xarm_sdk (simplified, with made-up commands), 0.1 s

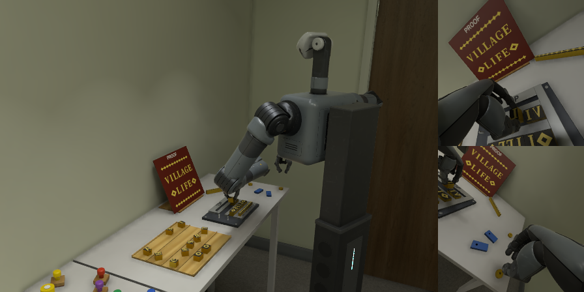R 458 -313 926, 2 0 -100, 92 40 2, 16, tips 17 31 124, 25 63 125, 6 63 125, -13 41 67. L 464 53 865, -6 -3 -100, -77 -64 6, 11, tips 17 -27 123, 25 -64 125, 6 -45 64, -14 -42 56. Base. Camera -853 1256 1613, 73 -62 -27, -64 -77 2
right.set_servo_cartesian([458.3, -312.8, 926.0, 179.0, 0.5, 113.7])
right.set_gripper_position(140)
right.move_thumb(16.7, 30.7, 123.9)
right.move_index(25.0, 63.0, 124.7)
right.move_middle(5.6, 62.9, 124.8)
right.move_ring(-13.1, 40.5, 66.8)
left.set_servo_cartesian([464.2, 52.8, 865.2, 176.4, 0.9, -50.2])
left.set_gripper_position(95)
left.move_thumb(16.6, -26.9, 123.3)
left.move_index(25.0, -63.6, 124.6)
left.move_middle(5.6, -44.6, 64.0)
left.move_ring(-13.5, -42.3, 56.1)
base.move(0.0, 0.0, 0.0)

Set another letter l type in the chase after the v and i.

right.set_servo_cartesian([458.3, -312.8, 926.1, 179.0, 0.5, 113.7])
right.move_thumb(16.8, 30.8, 123.9)
right.move_index(24.9, 63.1, 124.7)
right.move_middle(5.6, 63.0, 124.8)
right.move_ring(-13.3, 40.5, 66.2)
left.set_servo_cartesian([464.3, 53.7, 863.1, 176.2, 1.1, -50.4])
left.set_gripper_position(0)
left.move_thumb(18.7, -36.9, 121.2)
left.move_index(24.0, -54.7, 122.3)
left.move_middle(5.6, -44.1, 64.6)
left.move_ring(-13.4, -42.3, 56.1)
